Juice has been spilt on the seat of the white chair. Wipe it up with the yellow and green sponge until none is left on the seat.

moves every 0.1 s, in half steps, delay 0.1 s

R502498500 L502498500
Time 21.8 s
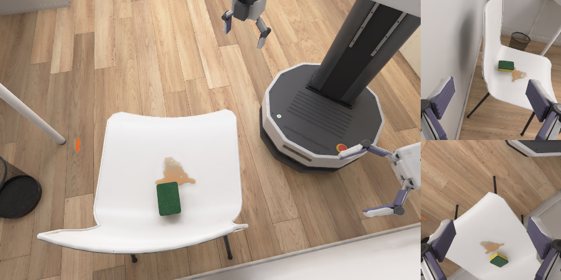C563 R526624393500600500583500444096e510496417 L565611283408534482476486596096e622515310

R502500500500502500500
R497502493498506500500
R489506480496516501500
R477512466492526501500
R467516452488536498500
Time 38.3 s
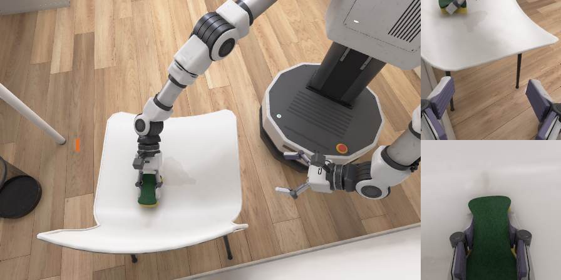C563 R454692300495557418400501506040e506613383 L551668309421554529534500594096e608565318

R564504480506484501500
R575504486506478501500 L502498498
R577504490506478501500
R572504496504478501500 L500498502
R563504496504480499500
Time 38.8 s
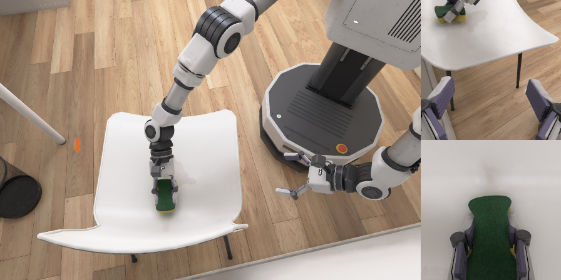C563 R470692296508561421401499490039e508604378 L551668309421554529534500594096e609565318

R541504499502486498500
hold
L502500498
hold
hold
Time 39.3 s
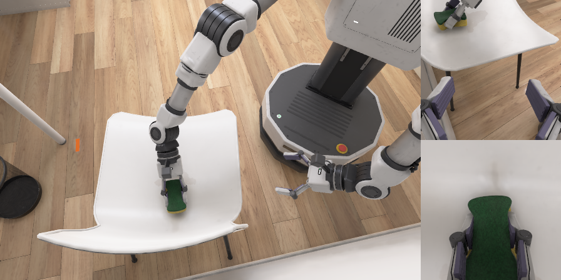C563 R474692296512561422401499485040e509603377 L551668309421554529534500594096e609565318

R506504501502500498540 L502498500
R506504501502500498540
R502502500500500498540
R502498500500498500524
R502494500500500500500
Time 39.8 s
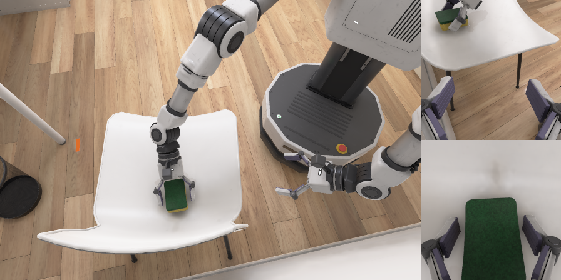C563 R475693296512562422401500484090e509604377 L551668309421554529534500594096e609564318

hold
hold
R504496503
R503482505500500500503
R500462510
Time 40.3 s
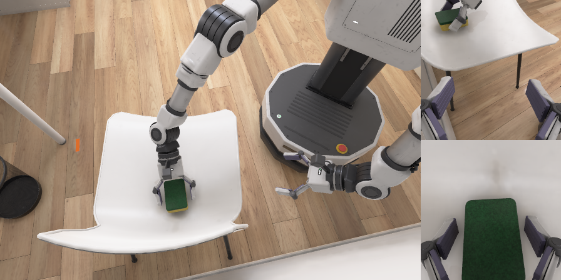C563 R475692296512562422401500485093e509602377 L551668309421554529534500594096e609564318

R498440522500500500503
R496422534
R494412548498498500500
R494410560496498499500
R494418564496500499500
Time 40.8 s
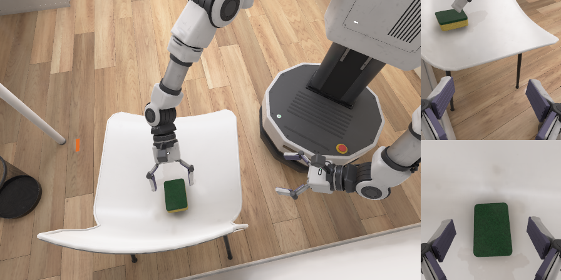C563 R473673306512560421401500485096e504580384 L551668309421554529534500594096e609564318

R495432554496500499500
R498456534
R499480516
hold
hold
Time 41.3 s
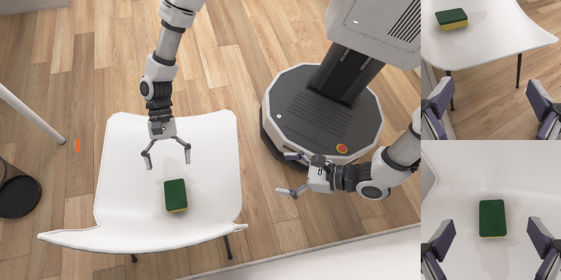C563 R472664313512559420401500485096e501570392 L551668309421554529534500594096e609564318

hold
R502498500
hold
hold
R502496500
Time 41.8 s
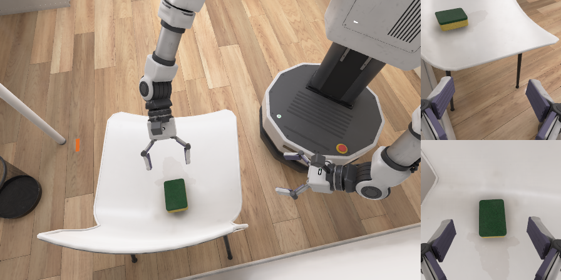C563 R472664313512559420401500485096e501570392 L551668309421554529534500594096e609564318

hold
hold
hold
hold
hold
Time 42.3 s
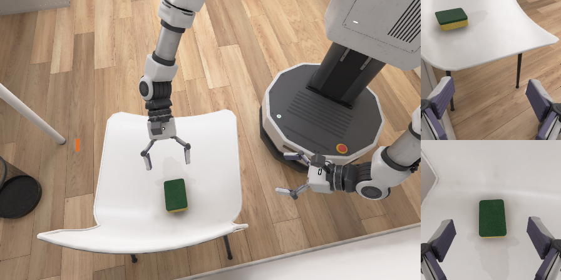C563 R472664313512559420401500485096e501570392 L551668309421554529534500594096e609564318

hold
hold
hold
hold
hold
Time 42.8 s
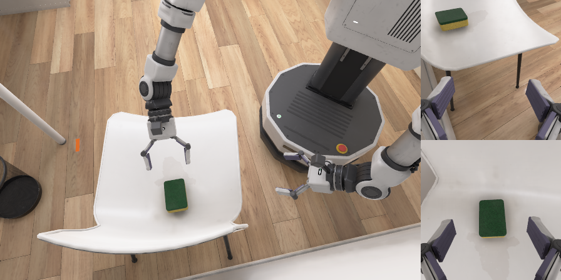C563 R472664313512559420401500485096e501570392 L551668309421554529534500594096e609564318

hold
hold
hold
hold
hold
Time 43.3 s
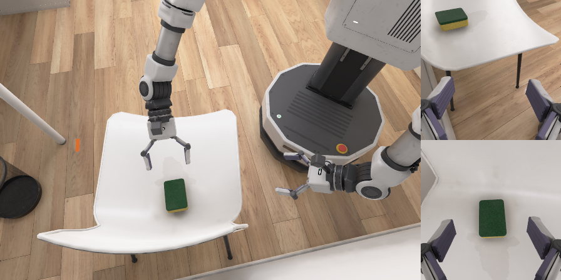C563 R472664313512559420401500485096e501570392 L551668309421554529534500594096e609564318

hold
hold
hold
hold
hold
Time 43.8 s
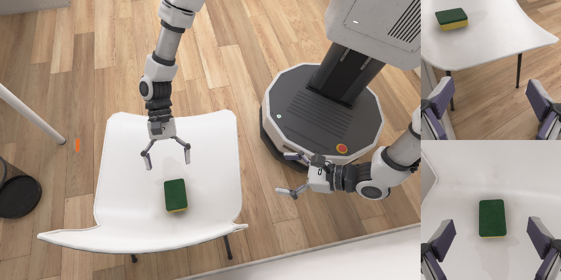C563 R472664313512559420401500485096e501570392 L551668309421554529534500594096e609564318

done
